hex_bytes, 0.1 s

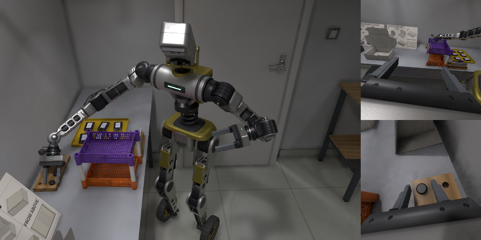R -627 1029 1000, 3 70 -71, -100 0 -3, 52. L 141 725 920, -96 27 -4, 0 14 99, 110. Base. Camera 1070, 0 56 83, 100 1 0

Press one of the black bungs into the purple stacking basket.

800800800800800800E4C800800800800800800000800800800
